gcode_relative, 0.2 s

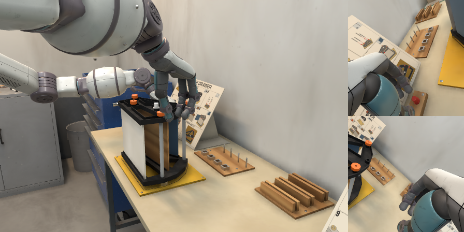R 643 -305 324, 0 0 -100, 97 26 0, 20, tips 21 38 153, 33 78 154, 9 78 154. L 864 275 81, 4 -5 -100, -68 73 -7, 26, tips 21 -35 153, 34 -81 155, 9 -81 154. Base. Camera 330 -981 547, 40 87 -30, 91 -42 -1

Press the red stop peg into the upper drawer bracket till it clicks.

T1 G91 G1 X0.0 Y0.0 Z0.0 A0.0 B0.0 C0.0 S19.9
T2 G91 G1 X0.0 Y0.1 Z-4.4 A0.0 B0.0 C0.0 S25.5
